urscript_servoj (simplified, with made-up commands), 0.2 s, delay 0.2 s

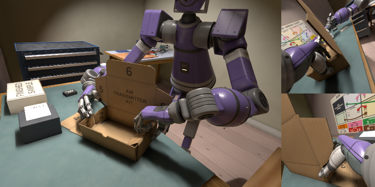R joints 42 32 -12 92 91 -48 -1, 549 -123 80, 2 84 -54, 96 14 25, 96, tips 15 -10 123, 21 106 124, 7 107 125, -13 108 121. L joints 63 31 -29 89 86 -74 -54, 526 87 68, 5 -27 -96, -18 94 -28, 34, tips 14 -22 124, 24 -73 126, 6 -69 126, -10 -41 65. Torso joints 420. Base. Camera 917 334 419, -74 -53 -41, -60 80 5
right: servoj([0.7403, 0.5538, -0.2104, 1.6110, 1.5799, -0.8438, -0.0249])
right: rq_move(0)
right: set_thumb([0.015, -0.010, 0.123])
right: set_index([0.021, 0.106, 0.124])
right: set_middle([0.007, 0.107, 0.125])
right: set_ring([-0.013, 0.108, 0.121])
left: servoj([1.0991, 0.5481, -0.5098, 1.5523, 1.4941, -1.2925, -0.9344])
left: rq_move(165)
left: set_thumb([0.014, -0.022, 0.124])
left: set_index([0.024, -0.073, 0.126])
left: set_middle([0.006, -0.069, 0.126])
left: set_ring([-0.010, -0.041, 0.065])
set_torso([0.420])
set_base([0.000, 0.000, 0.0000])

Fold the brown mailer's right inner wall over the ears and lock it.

right: servoj([0.7574, 0.5564, -0.2263, 1.5928, 1.5635, -0.8543, 0.0056])
right: rq_move(22)
right: set_thumb([0.013, -0.007, 0.123])
right: set_middle([0.001, 0.105, 0.126])
right: set_ring([-0.012, 0.104, 0.123])
left: servoj([1.1010, 0.5456, -0.5112, 1.5467, 1.4937, -1.2927, -0.9359])
left: rq_move(171)
left: set_thumb([0.016, -0.024, 0.123])
left: set_middle([0.007, -0.068, 0.125])
left: set_ring([-0.010, -0.041, 0.064])
set_base([0.000, 0.000, 0.0001])
